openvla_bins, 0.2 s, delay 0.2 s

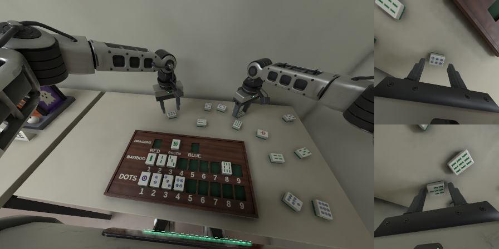R 252 -60 594, 0 64 77, -87 38 -32, 56. L -74 -72 569, 0 64 77, -94 25 -21, 56. Base. Head 5 50. Camera 441, 0 -64 -77

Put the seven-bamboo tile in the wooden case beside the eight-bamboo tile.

128 128 128 128 128 128 69 128 128 128 128 128 128 129 128 128 128 128 128
